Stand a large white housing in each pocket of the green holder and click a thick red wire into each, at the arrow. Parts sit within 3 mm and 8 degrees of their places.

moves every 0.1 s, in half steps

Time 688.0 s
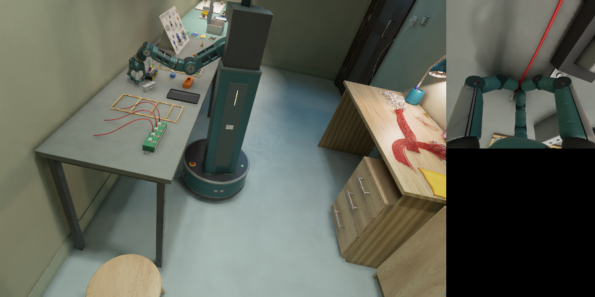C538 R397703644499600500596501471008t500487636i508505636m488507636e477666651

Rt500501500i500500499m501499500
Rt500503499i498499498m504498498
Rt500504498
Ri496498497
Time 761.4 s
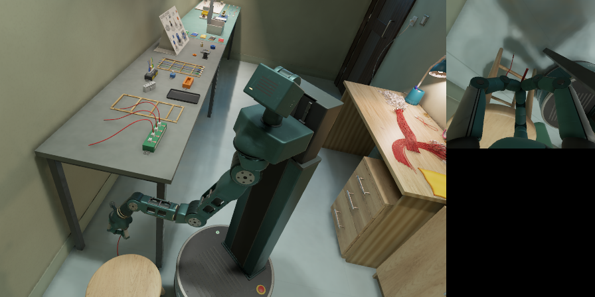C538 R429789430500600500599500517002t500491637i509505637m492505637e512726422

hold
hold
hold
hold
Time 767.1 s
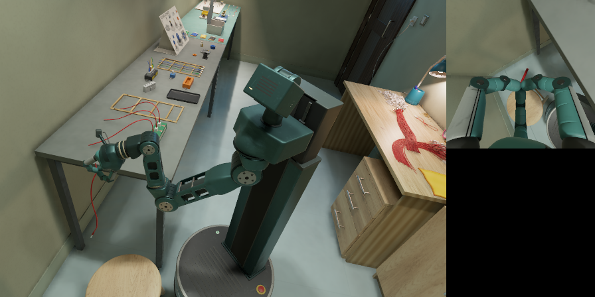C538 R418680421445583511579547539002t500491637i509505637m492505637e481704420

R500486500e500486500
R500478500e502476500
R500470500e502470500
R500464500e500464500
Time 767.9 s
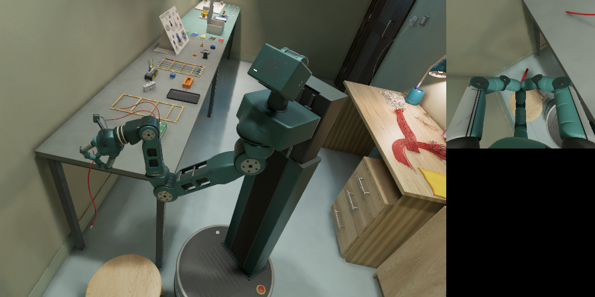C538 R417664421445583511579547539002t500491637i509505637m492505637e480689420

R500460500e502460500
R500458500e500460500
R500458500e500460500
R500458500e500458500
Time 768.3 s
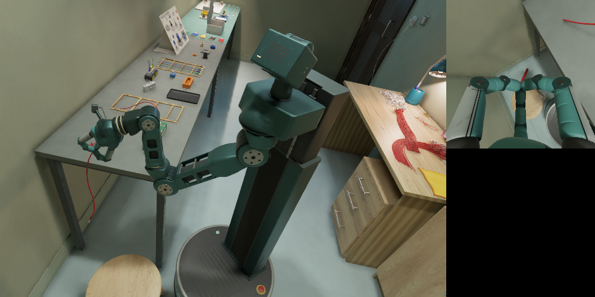C538 R417654421445583511579547539002t500491637i509505637m492505637e480680420

R500460500e502460500
R502460500e500460500
R502460500e500460500
R500460500e500460500
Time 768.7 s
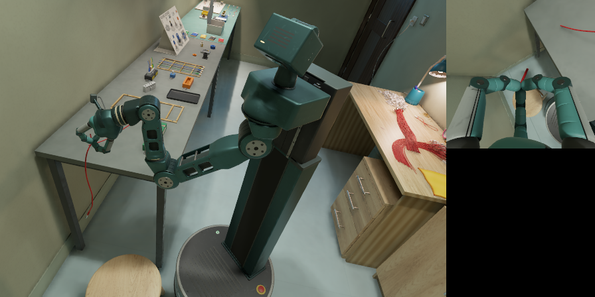C538 R418645421445583511579547539002t500491637i509505637m492505637e480671420

R500462500e502462498
R500458500e500460500
R500458498e500458500
R500458498e500458500
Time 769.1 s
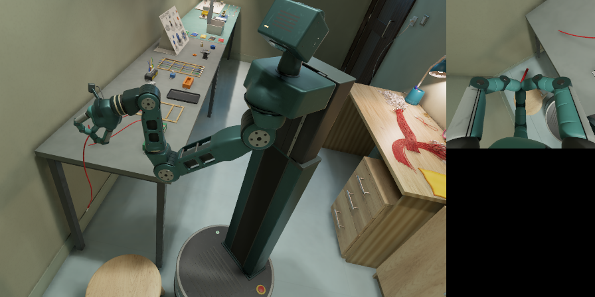C538 R418637421445583511579547539002t500491637i509505637m492505637e480662420

R500456500e500458500
R500456500e498456500
R500460500e500460500
R500462500e500462500
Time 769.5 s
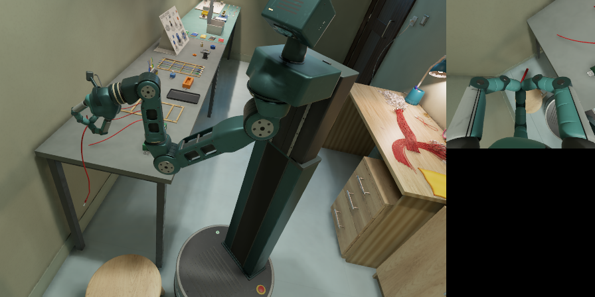C538 R417627421445583511579547539002t500491637i509505637m492505637e480653420

R500464500e502464500
R500462500e502462500
R500460500e502460500
R500456500e500456500
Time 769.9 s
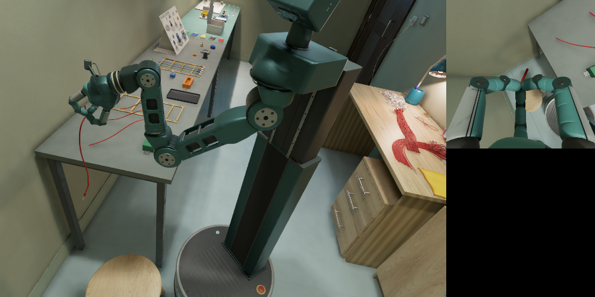C538 R417619421445583511579547539002t500491637i509505637m492505637e480644420

R502456500e500458500
R500458500e500458500
R500460500e500460500
R500464500e502462500
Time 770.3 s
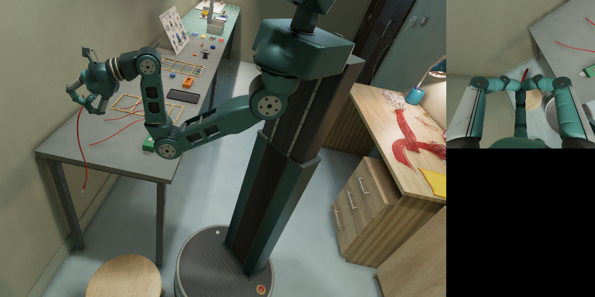C538 R417610421445583511579547539002t500491637i509505637m492505637e480635420

R500470500e506468498
R500478500e508476499
R500488500e504486500
R500494500
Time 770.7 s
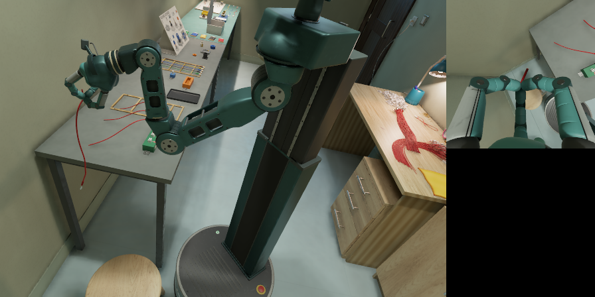C538 R418606421445583511579547539002t500491637i509505637m492505637e482630420

R500498500
hold
hold
hold
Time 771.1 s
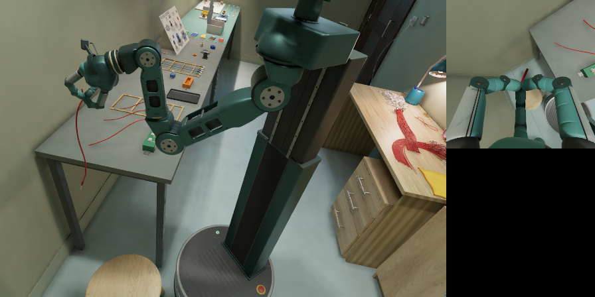C538 R417606421445583511579547539002t500491637i509505637m492505637e481630420

R507500512
R512502529500502500500
R517506545500504502500
R522506556498504502500
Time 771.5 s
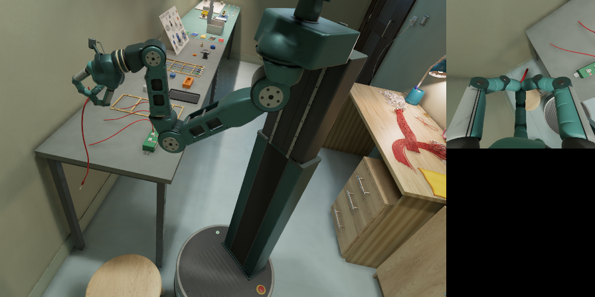C538 R420607426445582512579548538002t500491637i509505637m492505637e483631424

R526506560498504500500
R526508560498504500500
R526510556498504500500
R527510554
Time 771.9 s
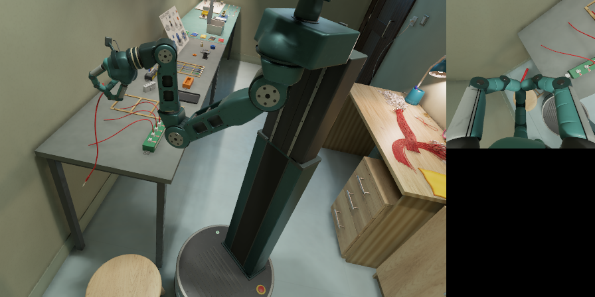C538 R425608439444582512580549535002t500491637i509505637m492505637e487633434

R529510552498502498500
R531510550498504498500
R533512548498504498500
R533514546498502498500
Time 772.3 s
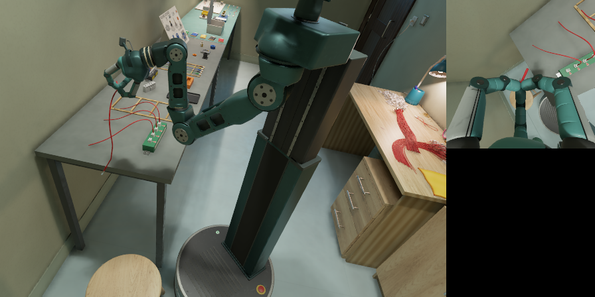C538 R433611451446583512581548533002t500491637i509505637m492505637e493635442

R535514544498502498500
R535514544496502496500
R535514544496502496500
R533516542496502496500
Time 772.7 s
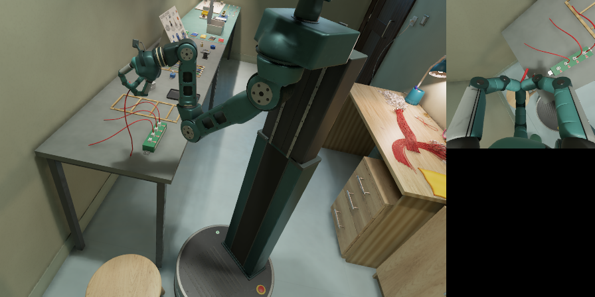C538 R440614460448585511583547531002t500491637i509505637m492505637e499637449

R532518538498502496500
R530522534498504494500
R528528526496504494500
R525532520496504494500
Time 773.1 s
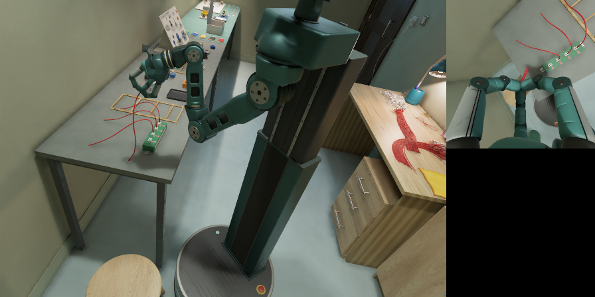C538 R447620468452587510585544527002t500491637i509505637m492505637e506640452

R521534517496506494500
R519534515496506494500
R519534515498504494500
R519536515498504494500
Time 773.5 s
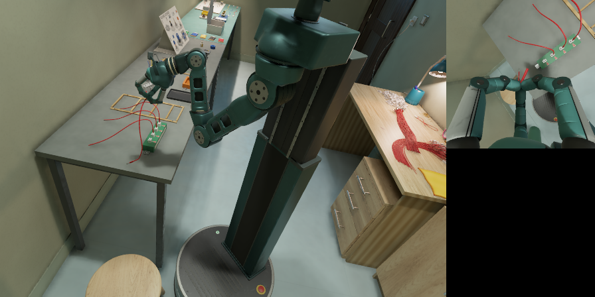C538 R452628471456589510588541523002t500491637i509505637m492505637e511643451

R519536517500504494500
R519536517500506494500
R517536517502506494500
R517536517502504494500
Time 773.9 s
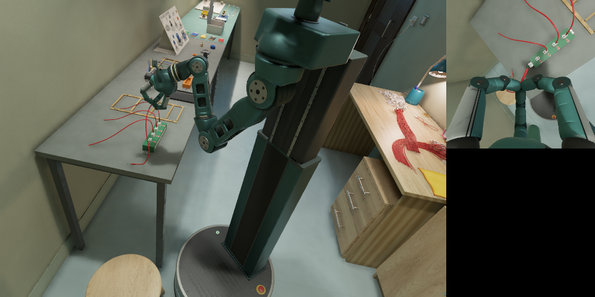C538 R456636475460591512591537520002t500491637i509505637m492505637e516647448

R517538519504504494500
R517538519506504494500
R517538519506504494500
R517538519506504494500
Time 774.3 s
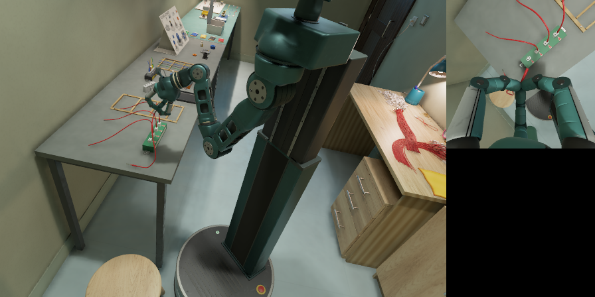C538 R460644480465592517593532519002t500491637i509505637m492505637e521650444

R517538519507504492500
R517536519505504492500
R513530517504504496500
R509522511504502498500
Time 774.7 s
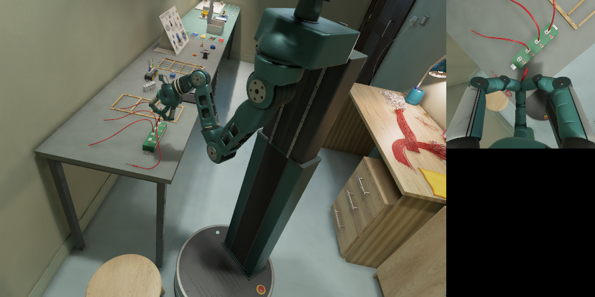C538 R463652483469593521594528517002t500491637i509505637m492505637e525653441

R506510504
R502504502500500498500
R500500500
hold
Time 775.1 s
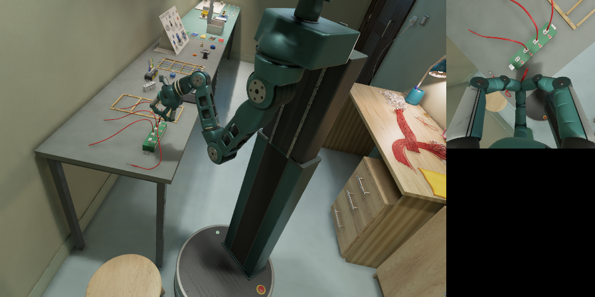C538 R463653484470593521595527518002t500491637i509505637m492505637e525653441

hold
hold
R503508508
R507520516502502498500
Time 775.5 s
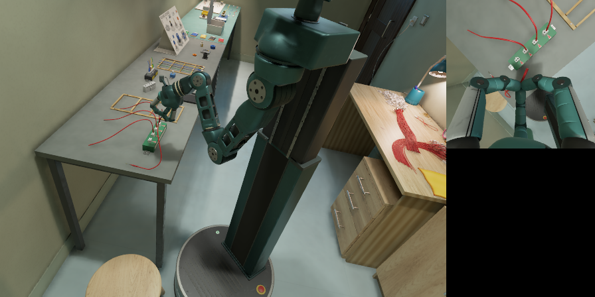C538 R464654485470593522595527517002t500491637i509505637m492505637e526653441

R510530525502502494500
R512536531502502494500
R514540535504502494500
R514540535504502494500
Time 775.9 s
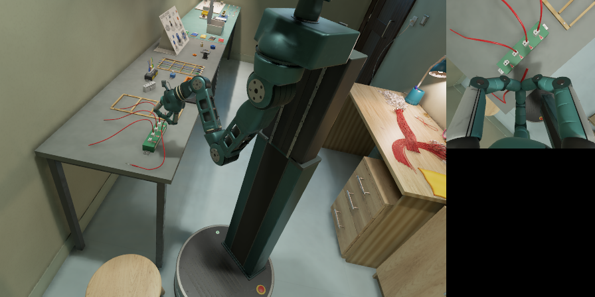C538 R467662492475594524596522516002t500491637i509505637m492505637e528654440

R514538533502502494500
R514538533502502494500
R514538535502502496500
R514538535502502496500
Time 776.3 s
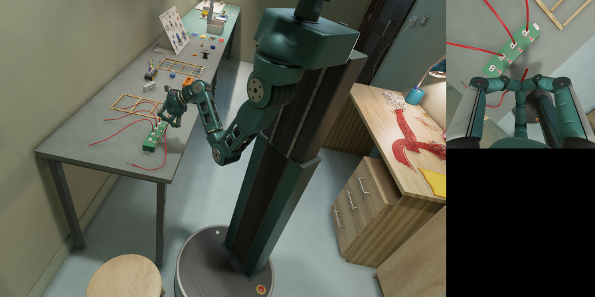C538 R470670500478594526597518515002t500491637i509505637m492505637e530654440

R514538535500502496500
R512536535498502496500
R512536537498502498500
R512536537498502498500
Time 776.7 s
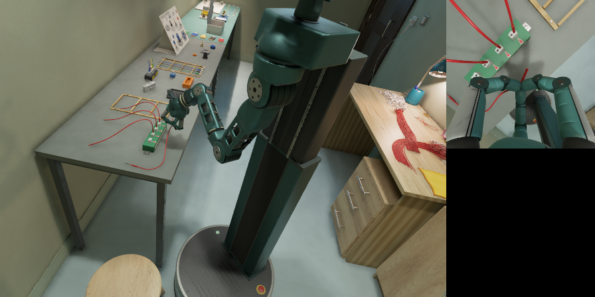C538 R472678506481595525598516514002t500491637i509505637m492505637e530653442

R514536539498504498500
R514536537496504496500
R512534535496502496500
R510532535496502496500
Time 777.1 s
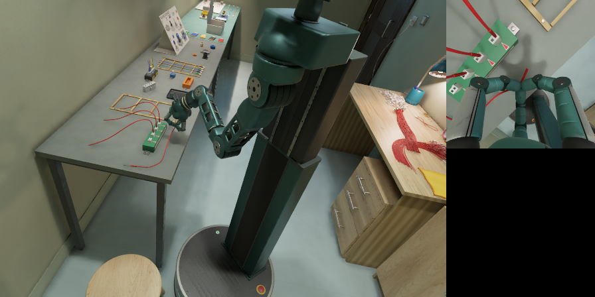C538 R475687515484596522598513511002t500491637i509505637m492505637e530652447

R508530533494502496500
R508528531492502495500
R508528529492500495500
R508526529492500495500
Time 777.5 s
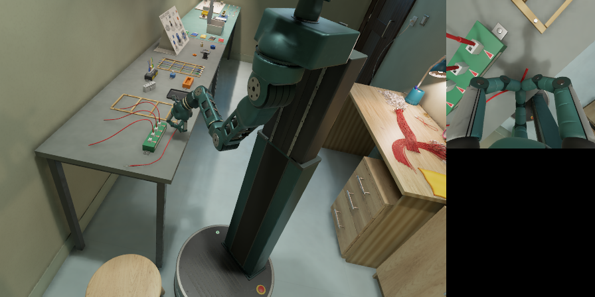C538 R477692521488598517599511510002t500491637i509505637m492505637e529648453

R506526530492502495500
R506526528492502495500
R505522520
R503518514498500498500
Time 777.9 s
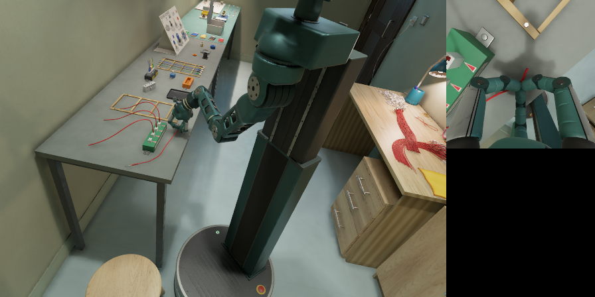C538 R478698527491599512599508509002t500491637i509505637m492505637e527644460

R503516510
R501514508
hold
hold
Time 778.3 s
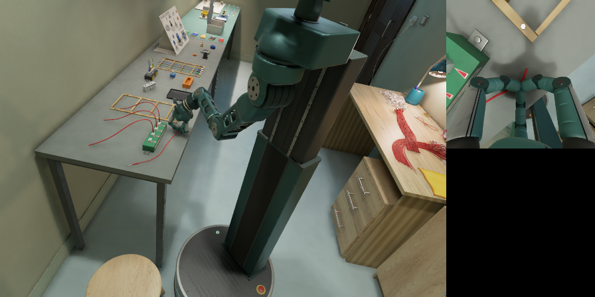C538 R479701529491599512599508509002t500491637i509505637m492505637e527643462

hold
R500504498
R500506500
R500504500t500501497i497498496m503498496
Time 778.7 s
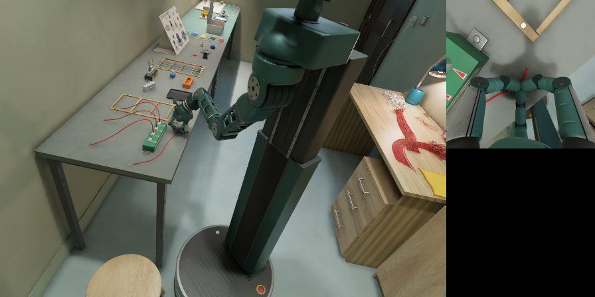C538 R479702529491599512599508509002t500491637i509505637m492505637e527643462

Rt500493499i504502498m496502498
Rt500488499i509505499m490506499
Rt500488501i510506501
hold
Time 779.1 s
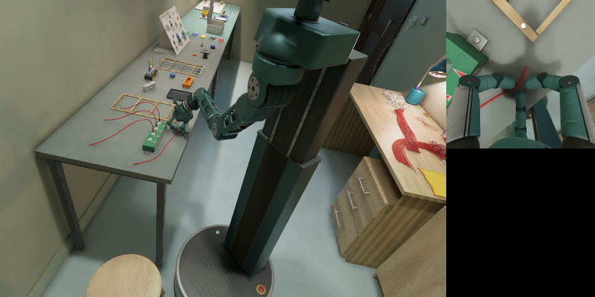C538 R479702529491599512599508509022t500480636i516509636m483510636e527643462

Rm497502501
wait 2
Rt500501500
R500498500
R502490500
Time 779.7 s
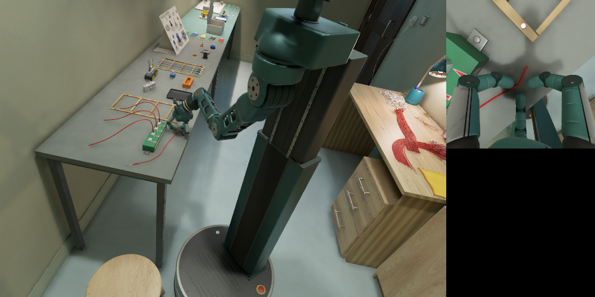C538 R479701529491599512599508509026t500479637i518511637m482511636e527643462

R502478500
R502462498
R502446496502498500500
R499444486514486495500
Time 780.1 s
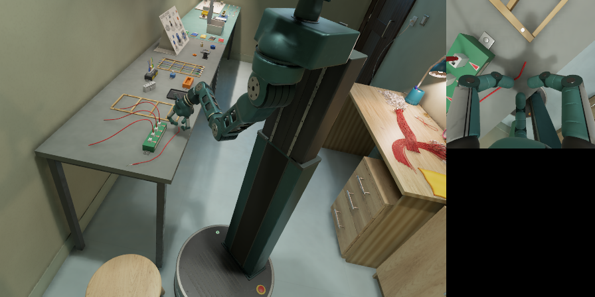C538 R479694528491599513599508509026t500479637i518511637m482511636e527643462

R493450478525472490500
R488464471531464488500
R484474469535460488500
R484482469537458486500
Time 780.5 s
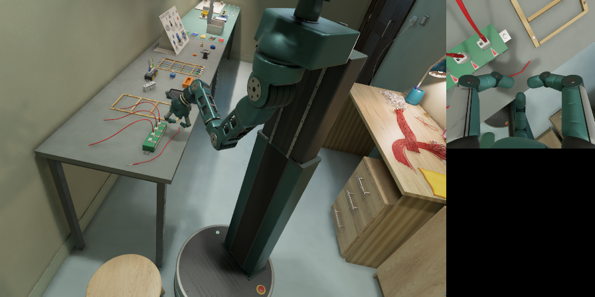C538 R477684522493593536592493538026t500479637i518511637m482511636e526648454

R486486469535458486500
R486488469535458486500
R486490471533458488500
R486492471533458488500
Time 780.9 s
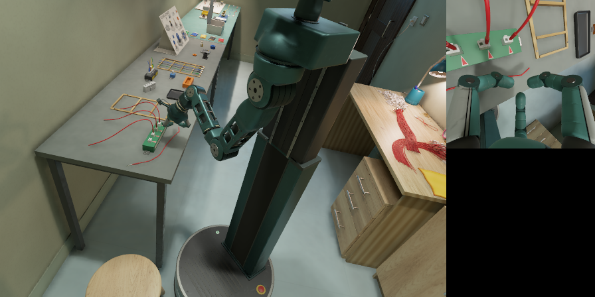C538 R473681517486582556575471560026t500479637i518511637m482511636e528652444

R486494471533458488500
R486494471533456486500
R486494471531456486500
R488496471531456488500
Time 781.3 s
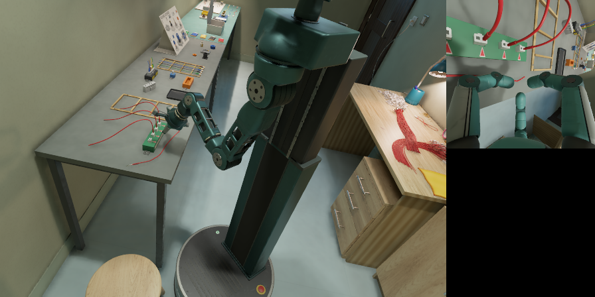C538 R470680511473568568549449571026t500479637i518511637m482511636e530655436

R488496473531456488500
R486496473531454486500
R486496473531454486500
R488498473529454486500
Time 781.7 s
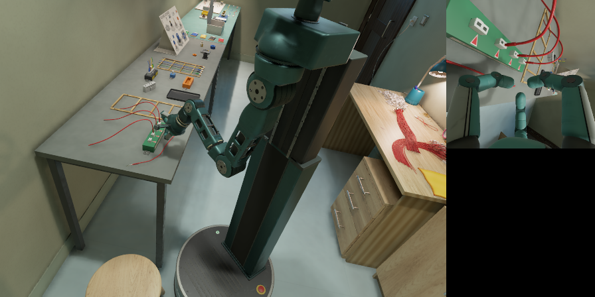C538 R466679505455556570518429568026t500479637i518511637m482511636e534657430

R488498473529454486500
R488498473527454486500
R488498475527454486500
R486500475527454486500
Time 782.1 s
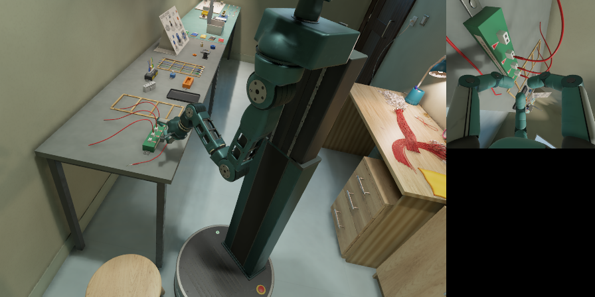C538 R463678499438548562488416553026t500479637i518511637m482511636e537658426

R486500475527454486500
R486500475527454486500
R486500473527452484500
R488500475527452484500
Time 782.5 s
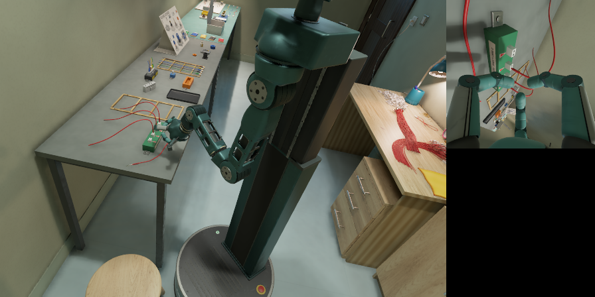C538 R460678493424545547464411526026t500479637i518511637m482511636e539658424

R488500475525452484500
R486502475525454484500
R484502475525454484500
R484502475525452482500
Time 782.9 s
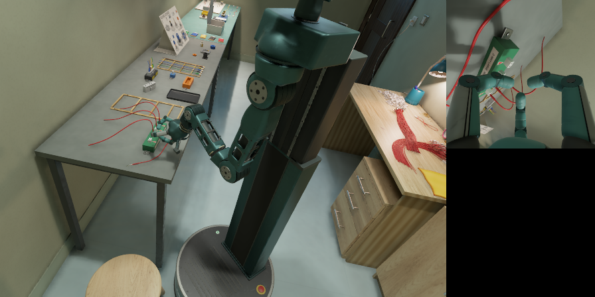C538 R456678487416548527449414493026t500479637i518511637m482511636e538658424

R485502477525452482500
R486502475523454481500
R484502475523454479500
R484504475523454479500
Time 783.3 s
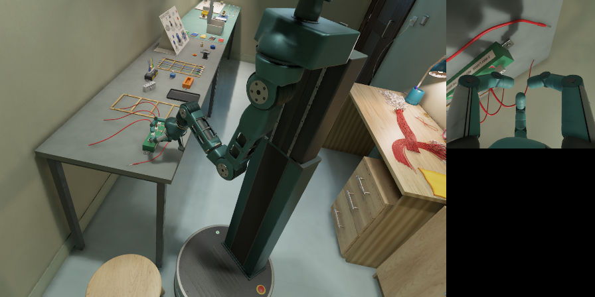C538 R453679481418557507445427459026t500479637i518511637m482511636e535658427

R484504475523454479500
R484504475523452479500
R484504473523452479500
R484506473523454477500
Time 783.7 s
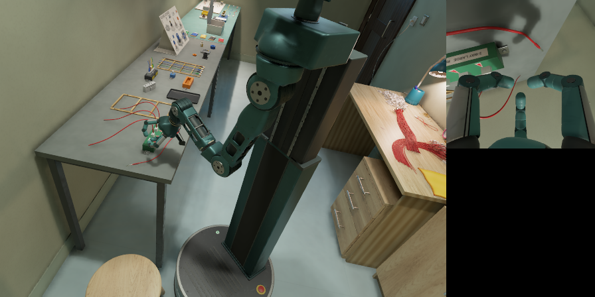C538 R450681475429570490455445430026t500479637i518511637m482511636e530657429

R482506475523456477500
R482506475523456477500
R482508473523454477500
R482510471524454475500
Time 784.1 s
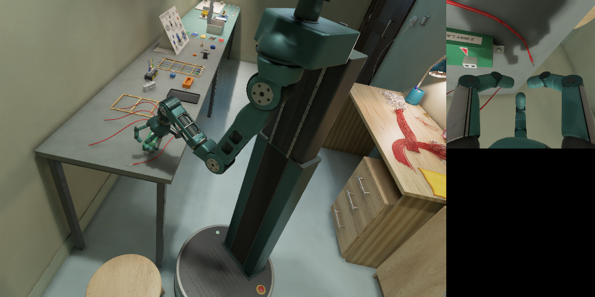C538 R446683469448583482475465409026t500479637i518511637m482511636e524655430

R482510473524456475500
R482510473522456475500
R480512471522456473500
R480516471524458473500
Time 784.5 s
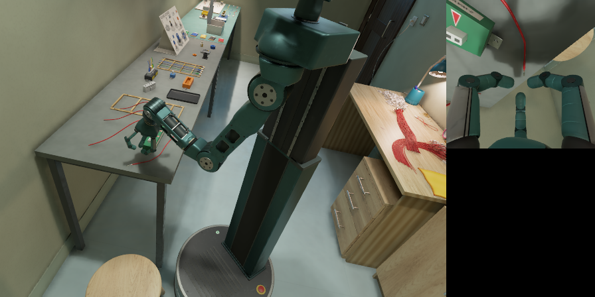C538 R443686463471595484502484401026t500479637i518511637m482511636e517653430

R482518471524458473500
R482520471524458473500
R482522471522460473500
R486520475518466477500
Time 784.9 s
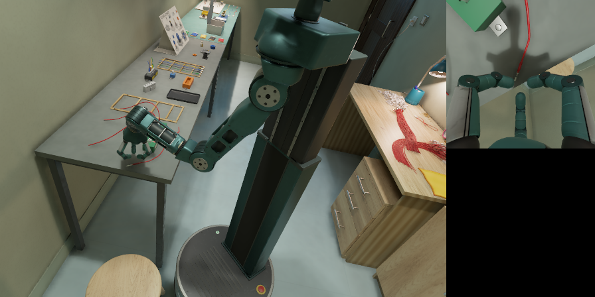C538 R439690457495600496531497405026t500479637i518511637m482511636e510651426

R491514483513476485500
R495506492508488493500
R498502498
hold
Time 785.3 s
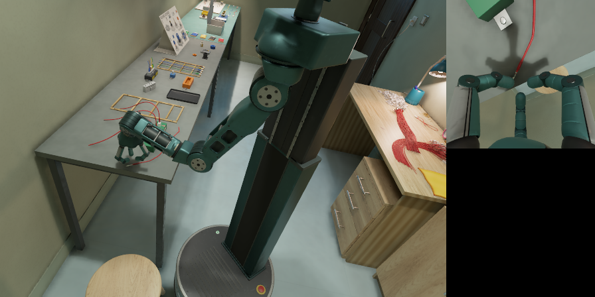C538 R438692455500600501539500408026t500479637i518511637m482511636e508650424

hold
R504512504498496502500
R509524509498492502500
R515536515500490500500
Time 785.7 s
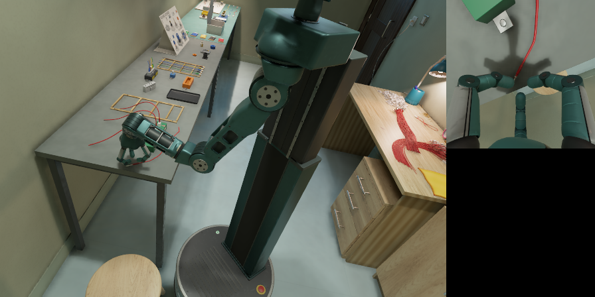C538 R440695457500600500542500409026t500479637i518511637m482511636e510651425

R515540515500488500500
R511536511500490502500
R506526506
R502520502
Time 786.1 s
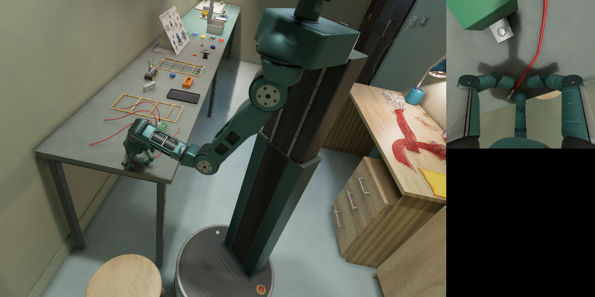C538 R442702459499600500547500412026t500479637i518511637m482511636e514652425

R500514500500500500500
R500508500
hold
hold
Rt500502500i498499500m502499500
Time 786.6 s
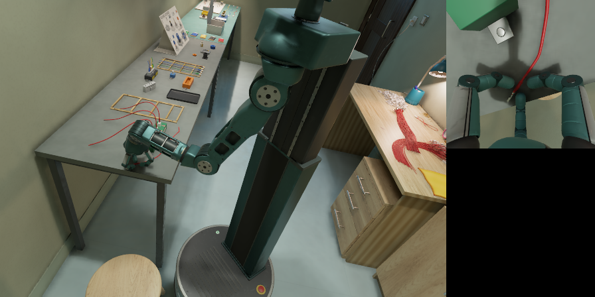C538 R442703459499600500547500412025t500479636i518510636m482511636e514652425

Rt500504500i496498500m504498500
Rt500504500
Rt500504501i497498501m504498501
Rt500503501i497498501m504498501
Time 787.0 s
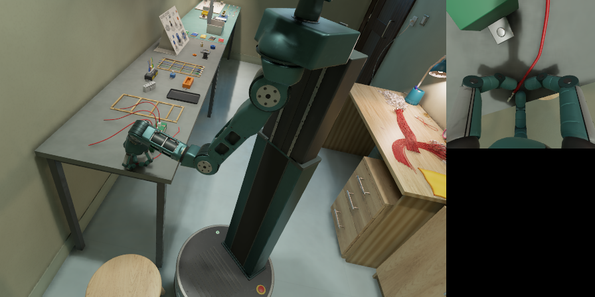C538 R442703459499600500547500412015t500484636i514508636m486508636e514652425

Rt500503501i497498501m504498501
Rt500504500i496498500m504498500
Rt500504500i496498500m504498500
Rt500504500i496498500m504498500
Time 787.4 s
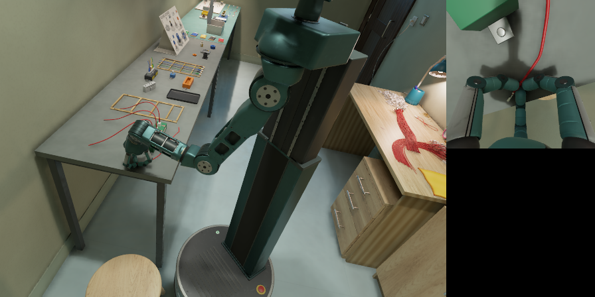C538 R442703459499600500547500412008t500488636i511506636m490506636e514652425

Rt500499500i500500501m504498500
Rm505497500
hold
Rm505497500
